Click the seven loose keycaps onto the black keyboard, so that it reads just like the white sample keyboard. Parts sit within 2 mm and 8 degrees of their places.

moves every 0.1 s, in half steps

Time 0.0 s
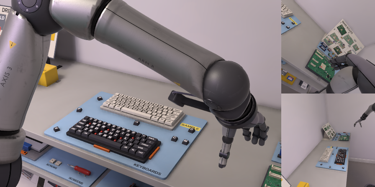C528 R543598377500600500569500573081t513490603i518589604m503590605r489590602e462530380

R499498501
B503504506
B509515520
B517528538
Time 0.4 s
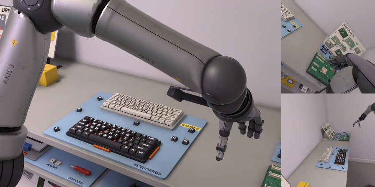C528 R541599386500600501566499575081t513490603i518589604m503590605r489590602e461530385

B524539551
B526543557
B525542555
B520534546
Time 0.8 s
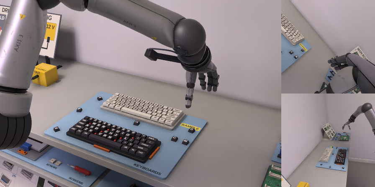C528 R532598429500600500554500584081t513490603i518589604m503590605r489590602e452530416

B513521529
B505508511
R502500489
hold
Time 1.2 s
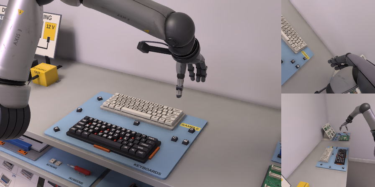C528 R527598440500600500550500587081t513490603i518589604m503590605r489590602e448530425

hold
hold
hold
hold
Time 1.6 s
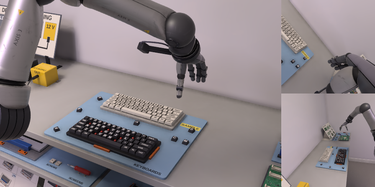C528 R527598441500600500550500587081t513490603i518589604m503590605r489590602e448530425

hold
hold
Ri499500500m500492500r500497501
Ri497500500m500471494r500480500
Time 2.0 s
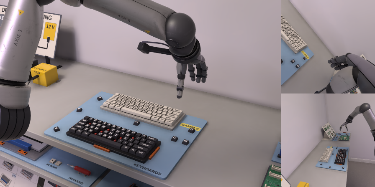C528 R527599441500600500550500587081t513490603i517589604m503585605r489588603e448530425

Ri496500500m501453476r501451484
Ri496500500m502458464r502449462
Rm502476467r502467457
Rr501490472
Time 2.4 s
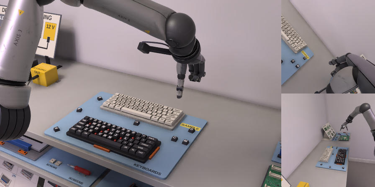C528 R527598441500600500550500587061t513490603i513588604m505537569r491534564e448530425

Rm500498493r501498489
Rm500500495r500500495
Rr500500496
R499506504r500501497
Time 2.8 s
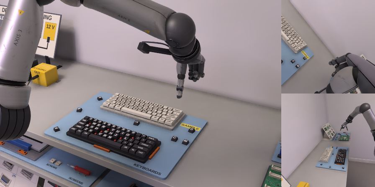C528 R527598441500600500550500587060t513489603i513588604m505537563r492533557e448530425

R502522510500502500500e511504497
R508546518499506501500e522506493
R510570528499508501500e533508490
R509594538497510503500e542512487
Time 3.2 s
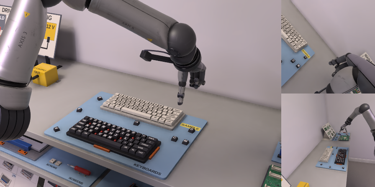C528 R529607444499600500552501585060t513489603i513588604m505537562r492534556e451531424

R504610549497512503500e552518482
R494622560497514503500e557524479
R482626570497516500500e562526473
R468622577497520500500e565530470
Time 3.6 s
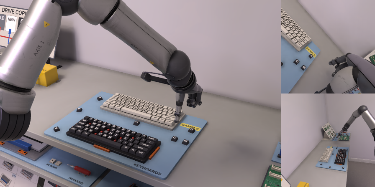C528 R528627454497600498559503581060t513489603i513588604m505537562r492534556e460535421

R456612581497522500500e568534464
R446594583500522500500
R439570582501524499500
R434544578501524499500e562544456
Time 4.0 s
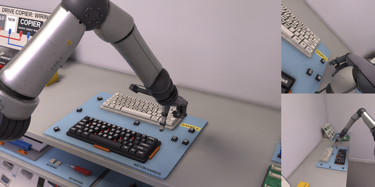C528 R519643467497600498569504572060t513489603i513588604m505537562r492534556e472541416

R437520570501526496500e556544456
R442498561501526496500e550544457
R450480549501526496500e545544457
R459468536503524497500e538540459
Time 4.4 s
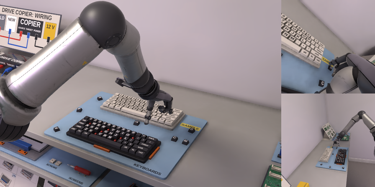C528 R510643478498600499579502561060t513489603i513588604m505537562r492534556e480548409

R467462524503522497500e531534463
R475462515503518497500e525530469
R482466511501516499500e519524476
R487474505e512518484
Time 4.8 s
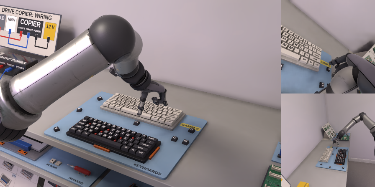C528 R506638480499600500585500552060t513489603i513588604m505537562r492534556e485553404

R493484502500506500500e507510490
Re503504494
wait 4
R497498500
R496496502
hold
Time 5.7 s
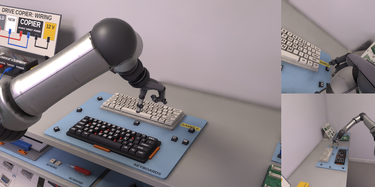C528 R506636480499600500586501551060t513489603i513588604m505537562r492534556e485554402

hold
hold
hold
R506502500500498497500t500508501i500493500
R513506501500496497500t500511498i500488494
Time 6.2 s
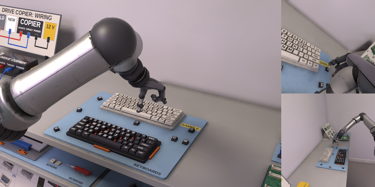C528 R506636481500600500586500552054t513494604i513583605m505537562r492534556e485554402

R526514502500492497500t500512494i500488492
R536518503500488500500t500512488i500489487
R543520504500486500500t500511488i500490491
R544522505500484500500t501512492i501490495
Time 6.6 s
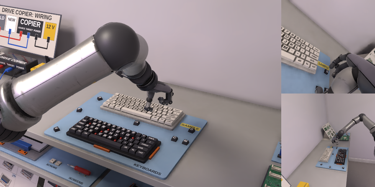C528 R512639481500600500582500557030t513509593i513567592m505537562r492534556e487557402

R544522505500484500500t501511497i501490499
R544522505501484499500t501508499i501495500
R544524505501484499500t500503500i501495500
R544524505501484499500
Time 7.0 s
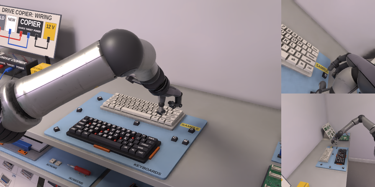C528 R520644482500600500576500565018t514518591i514559592m505537562r492534556e488560403

R545524503500486500500i500498500
R545524503500486500500t500501500
R544524505500486500500t501503500
R544524505501484499500t500503499i500496499m500500499r500500499
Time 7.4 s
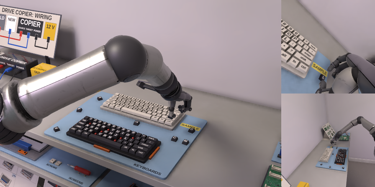C528 R527648483500600500571500571016t514519591i514558592m505537562r492534556e490564405

R544526505501484499500i500499500m500499500r500500499
R543528504501486499500r500499500
R540530504500486500500i500502500m500500501r500500501
R537530504500488500500
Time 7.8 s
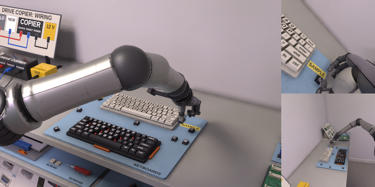C528 R535653484500600500564500577013t514521590i514557592m505536563r492534556e492570407

R530526503500490500500
R520522502
R510514501501496499500
R503506500
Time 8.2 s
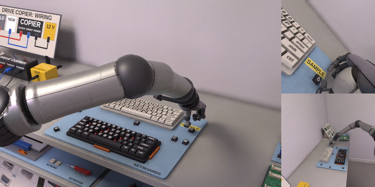C528 R538657484500600500561500579014t514521590i514558591m505537563r492534556e493575408

hold
hold
hold
R497520497500502500500
R497540497500504500500
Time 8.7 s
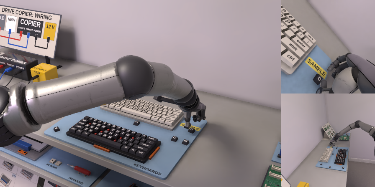C528 R538659484500600500562500579014t514521590i514558591m505537563r492534556e493576409

R497542497500504500500
R499530499
R497514500
hold
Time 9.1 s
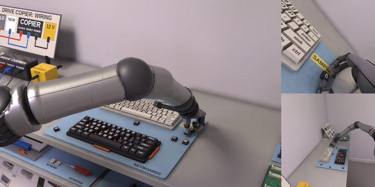C528 R538664484500600500563500578014t514521590i514558591m505537563r492534556e493578411

hold
hold
Rt501504500i500496500
hold
Rt501504500i501495500
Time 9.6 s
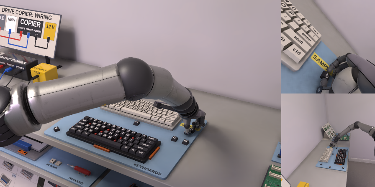C528 R538664484500600500563500578009t515524590i514555591m505537563r492534556e493578411

Ri500495500
Rt500502500i501495500
Ri501495500
Rt500502500i501495500
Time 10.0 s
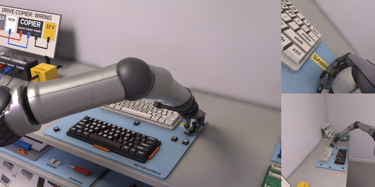C528 R538664484500600500563500578006t515526590i515551592m505537563r492534556e493578411

Rt500500499i500499499m500500499r500500499
Rt500503498i500497497m500500498r500500498
Rt500505498i500496497m500500497r500500497
R499494499
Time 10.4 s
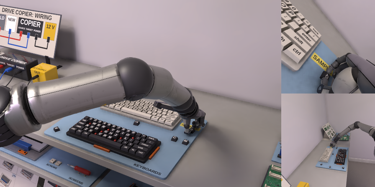C528 R538664484500600500563500578006t515525590i515550591m505537561r492534554e493578411

R499472499t501506498i501494498m500500497r500500498
R494452500500504500500r500500498
R478446504500518500500m500500497r500500498
R459454503500538500500i501494497r500500498
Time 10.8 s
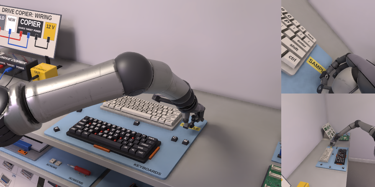C528 R537658484500600500567500574005t515525590i515550592m505537557r492534551e493574410

R439466507499556499500
R430474506499570499500m500500497r500500498
R421482507501580499500
R418486507501586499500
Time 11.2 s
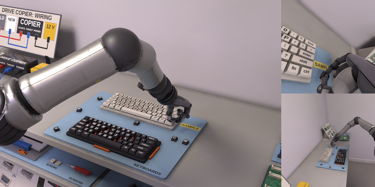C528 R525654485500600500590500543005t515525591i515550592m505537554r492534549e487564417

R414488508501586499500m500501498r500501498
R413490510500586500500
R411492508500586500500
R411494508500586500500
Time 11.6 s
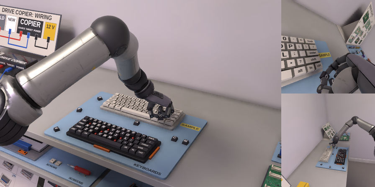C528 R511652486500600500600500495006t515525591i515550592m505538553r492535548e481561427

R411494508499586499500r500501499
R411496508499586501500
R411496508499586501500
R411498508499586501500
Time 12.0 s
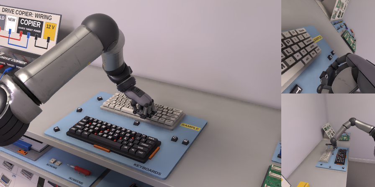C528 R497652488500600500585500448006t515525591i515550592m505538553r492536547e474562438

R411498508499586501500
R411498508499586501500
R411498508500586500500
R411500508500584500500
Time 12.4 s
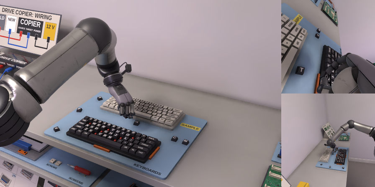C528 R483652489500600500550500413006t515525591i515550592m505538553r492536547e469567446

R411502508500584500500
R411502508499584501500
R413502507499586501500
R414502508499586501500
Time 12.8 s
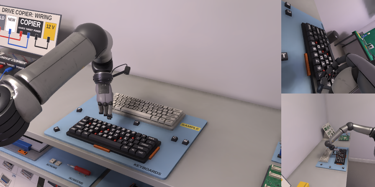C528 R468652490500600500503500400006t515525591i515550592m505538553r492536547e466571451

R414504508500586500500
R414506508500584500500e510520501
R427510506500572500500e520524493
R443510503499556501500e522524490
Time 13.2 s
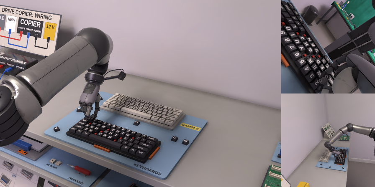C528 R455654492500600500459500409006t515525591i515550592m505538553r492536547e467574451

R466508502499534501500e518522492
Re510512495
R493502499500506500500
hold
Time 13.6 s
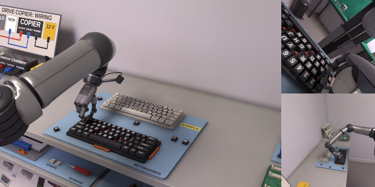C528 R452655492500600499449499414006t515525591i515550592m505538553r492536547e469577450

hold
hold
R499508499
R500516497500498500500
R500520494
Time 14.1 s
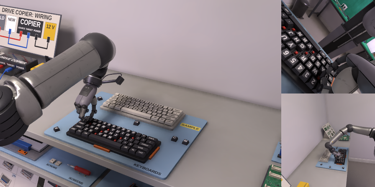C528 R452656492499600499449499414006t515525591i515550592m505538553r492536547e469578450

R498518496
R499512499
R499506499
hold
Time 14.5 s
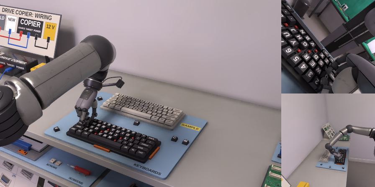C528 R452659491499600499450499414006t515525591i515550592m505538553r492536547e469579450

hold
hold
R499498499501500499500t500503499i501497499
R499498499504500498500t500501500i500499500
Rt500498500i500502500
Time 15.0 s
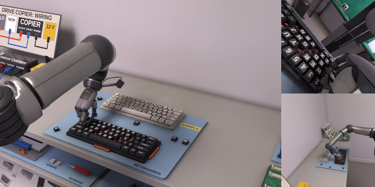C528 R452659491500600500450500414006t515525591i515550592m505538553r492536547e470579450

R497498500504500498500t500497500i499503500
R497496500503500497500t500495500i500505500
R497494500503500497500i499507500m500499502r500499502
R500490503504500498500t499498500m500499506r500499504
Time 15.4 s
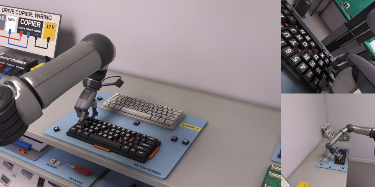C528 R452658491501600502450502414014t515521591i515556592m505537554r492535548e470578450

R505486510506500497500m500498506r500499505
R508484521510500495500m500500506r500499505
R510486528511500494500m500500504r500499504
R507490522r500499503
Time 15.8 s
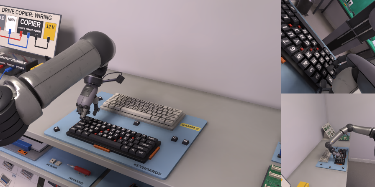C528 R454656495503600507450508414014t514521591i514558592m505536561r492534554e470576449

Rm500500502r500500502
hold
R500498500501500499500r500500501
hold
hold
